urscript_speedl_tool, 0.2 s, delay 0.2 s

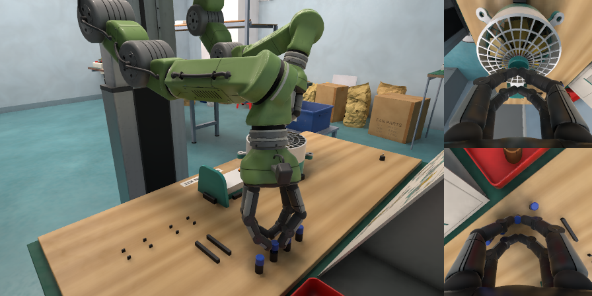R 77 308 376, 3 97 -26, -99 0 -12, 7, tips 18 -12 146, 18 11 146, -18 5 145, -18 -5 145. L 132 207 686, -31 91 -28, 67 0 -74, 0, tips 19 6 145, 18 -6 145, -18 -6 145, -18 6 145. Base. Camera 351, -1 37 93, 100 2 0

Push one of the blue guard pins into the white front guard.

speedl(in_tool([-0.022, 0.005, -0.168, 0.08, 0.01, -0.24]), a=5) # right
rq_move(255) # right
set_thumb([0.000, 0.000, 0.000]) # right
set_index([0.000, 0.000, 0.000]) # right
set_middle([0.000, 0.000, 0.000]) # right
set_ring([0.000, 0.000, 0.000]) # right
speedl(in_tool([0.000, 0.000, 0.000, 0.00, 0.00, 0.00]), a=5) # left
rq_move(247) # left
set_thumb([0.000, 0.000, 0.000]) # left
set_index([0.000, 0.000, 0.000]) # left
set_middle([0.000, 0.000, 0.000]) # left
set_ring([0.000, 0.000, 0.000]) # left
set_base([0.000, 0.000, 0.00])
